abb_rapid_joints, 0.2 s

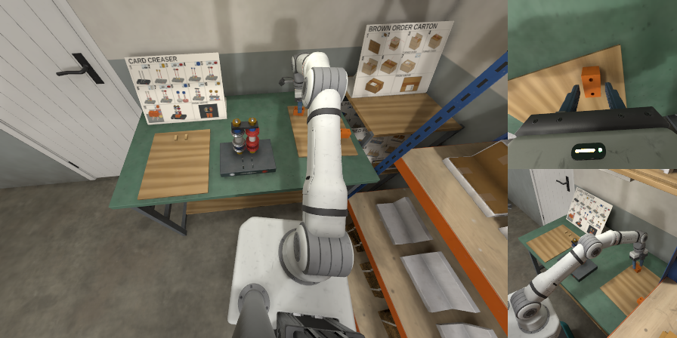R joints -2 58 55 -13 69 102, 769 -20 52, -2 -21 -98, 100 -8 -1, 47. Torso joints 449. Base. Camera -8 156 646, 53 5 -85, 9 -100 0
MoveAbsJ [-2.1,58.0,54.9,-12.9,69.5,101.6], vmax, fine, tool0;
g_MoveTo 47.5;
Set_torso [449.3];
Set_base [0.0,0.0,0.0];

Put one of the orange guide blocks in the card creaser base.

MoveAbsJ [-2.2,58.3,55.3,-13.0,68.8,101.8], vmax, fine, tool0;
Set_base [-0.1,0.1,0.0];
